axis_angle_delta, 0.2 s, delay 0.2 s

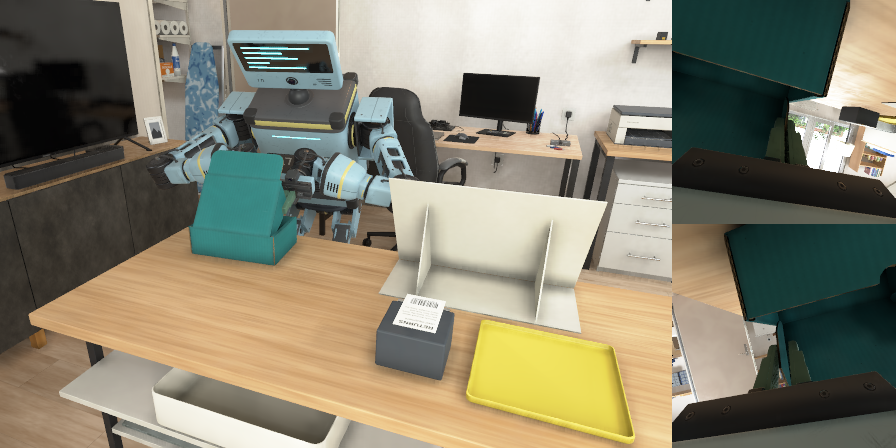R 546 -105 923, 94 -4 -34, 5 100 2, 15. L 560 103 922, 93 3 -35, -4 100 -4, 2. Base. Camera 1659 563 1350, -89 -25 -37, -28 96 1

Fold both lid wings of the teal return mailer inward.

right position: -2.4 -4.0 3.3; rotation: -0.40 0.71 0.58 18.2; gripper: 3.6
left position: 0.1 -0.1 -0.2; rotation: 0.47 0.87 -0.17 0.9; gripper: 0.0
base: 0.0 0.0 0.0
